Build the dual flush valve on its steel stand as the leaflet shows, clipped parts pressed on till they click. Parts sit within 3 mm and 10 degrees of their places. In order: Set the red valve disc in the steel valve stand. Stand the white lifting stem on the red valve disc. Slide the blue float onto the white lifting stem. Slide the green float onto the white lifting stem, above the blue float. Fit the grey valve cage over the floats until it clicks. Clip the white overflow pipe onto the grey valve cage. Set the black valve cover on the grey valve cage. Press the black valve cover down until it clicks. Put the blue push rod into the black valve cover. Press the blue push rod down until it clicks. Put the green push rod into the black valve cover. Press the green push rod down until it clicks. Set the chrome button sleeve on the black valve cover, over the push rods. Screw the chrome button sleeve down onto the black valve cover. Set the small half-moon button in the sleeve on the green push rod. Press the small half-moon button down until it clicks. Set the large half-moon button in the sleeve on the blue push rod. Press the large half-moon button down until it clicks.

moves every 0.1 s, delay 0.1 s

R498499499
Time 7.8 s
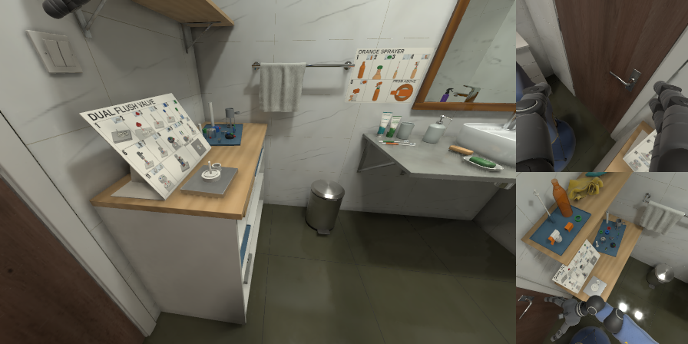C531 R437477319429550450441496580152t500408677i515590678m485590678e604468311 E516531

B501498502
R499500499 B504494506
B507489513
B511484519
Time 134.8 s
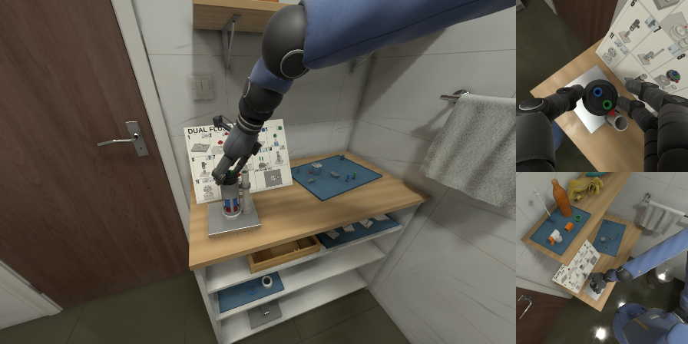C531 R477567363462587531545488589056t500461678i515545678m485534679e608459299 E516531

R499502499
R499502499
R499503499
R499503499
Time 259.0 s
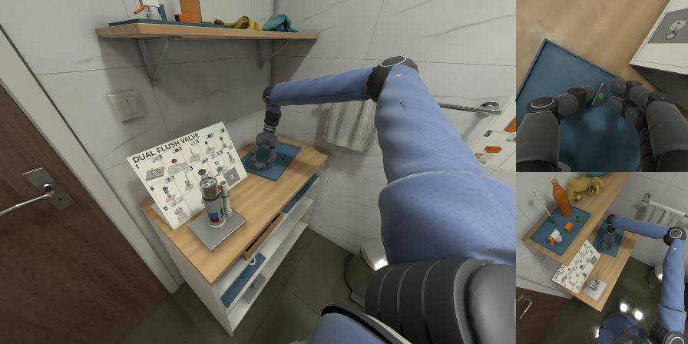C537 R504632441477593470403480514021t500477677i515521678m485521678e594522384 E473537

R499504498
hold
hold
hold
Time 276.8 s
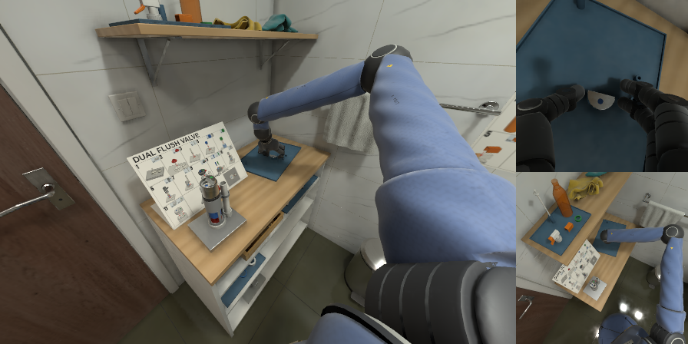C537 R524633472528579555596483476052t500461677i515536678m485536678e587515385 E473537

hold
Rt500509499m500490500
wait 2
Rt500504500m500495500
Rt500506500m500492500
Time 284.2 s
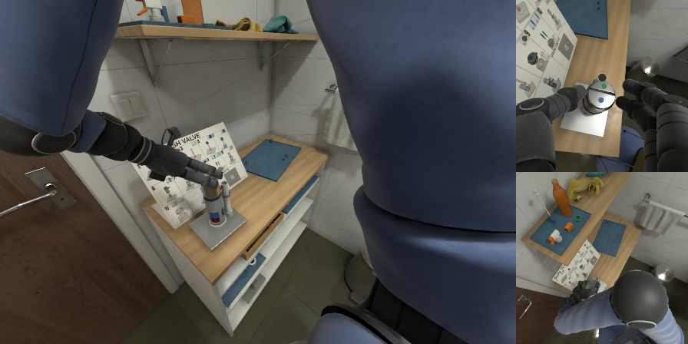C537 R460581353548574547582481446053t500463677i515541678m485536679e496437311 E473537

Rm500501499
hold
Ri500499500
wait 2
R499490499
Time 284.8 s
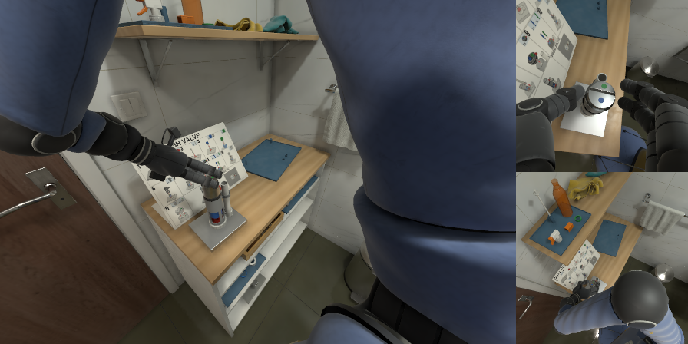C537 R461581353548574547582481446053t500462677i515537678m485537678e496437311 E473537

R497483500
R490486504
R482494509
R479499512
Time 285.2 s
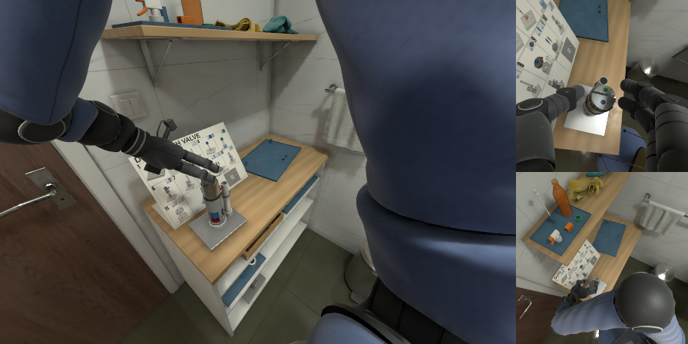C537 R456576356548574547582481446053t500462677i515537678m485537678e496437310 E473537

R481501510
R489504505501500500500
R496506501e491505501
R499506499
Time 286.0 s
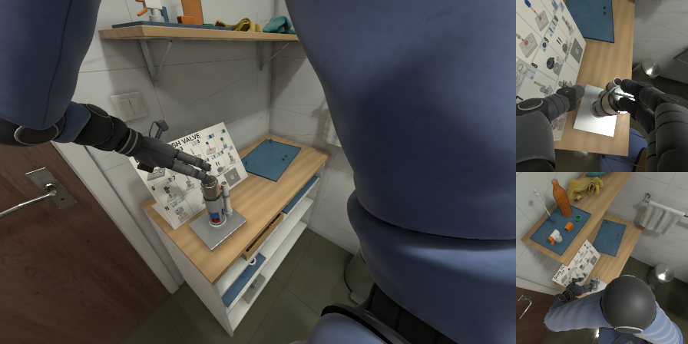C537 R451579359549574547582480446053t500462677i515537678m485538677e490440310 E473537

R499495498m500499502
R500490498
R500487498
R500491498m500500499
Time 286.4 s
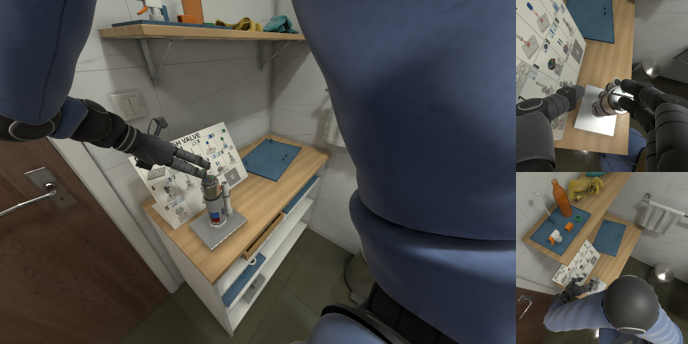C537 R451576359548574547582481446053t500462677i515537678m485537679e493438309 E473537

Rm500500499
hold
hold
R502493488t500496500i500504500m500504500
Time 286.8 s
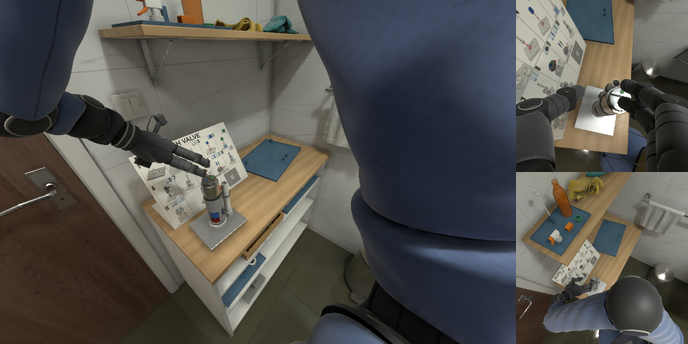C537 R451575359548574547582481445052t500462677i515537678m485537678e493438308 E473537

R505487476t500487500i500512500m500512500
R508481464t500487500i500513500m500513500e512487479
R510478458e514485475
R511477456e515485475
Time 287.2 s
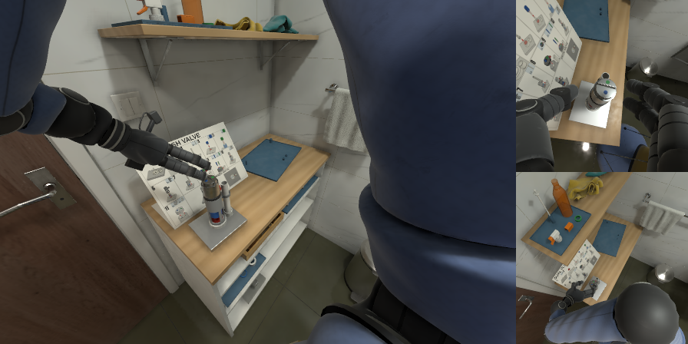C537 R454568346547574548582482446076t500450677i515549678m485549678e498432300 E473537

R510478458e515486477
R508482465
R506486474
R503492485
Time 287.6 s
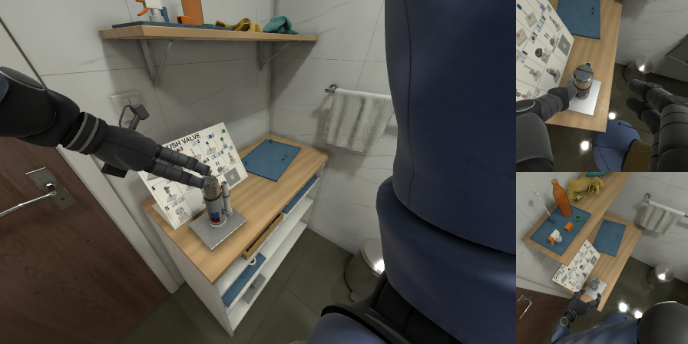C537 R458561331547574548582482446079t500449677i515550678m485550678e505427292 E473537

hold
hold
hold
hold
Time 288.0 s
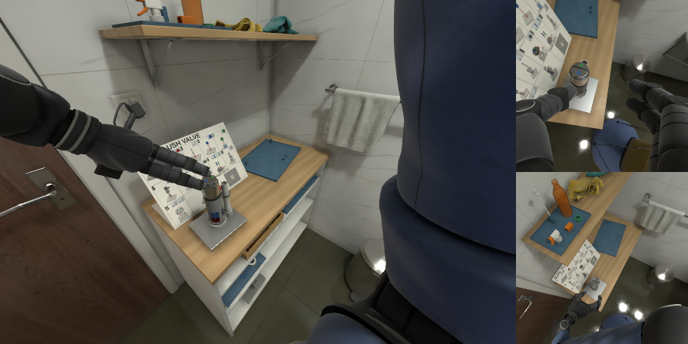C537 R458560330548574547582482446079t500449677i515550678m485550678e505427291 E473537

hold
hold
hold
hold
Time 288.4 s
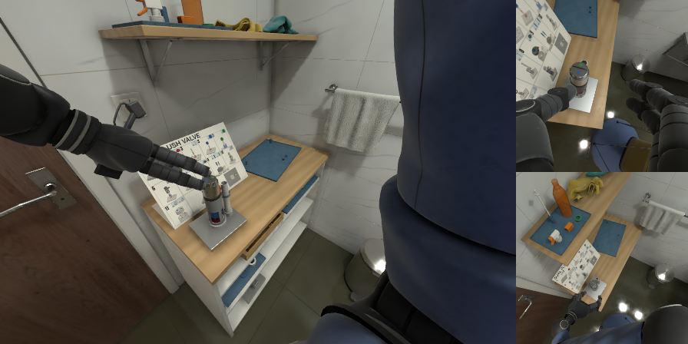C537 R458560330548574547582482445079t500449677i515550678m485550678e505427291 E473537

hold
hold
hold
hold
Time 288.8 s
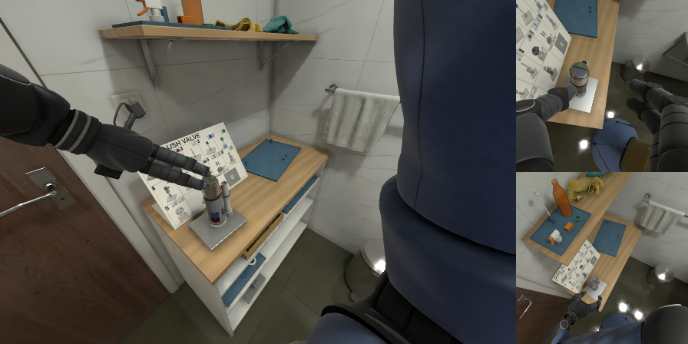C537 R458560330548574547582482445079t500449677i515550678m485550678e505427291 E473537

done
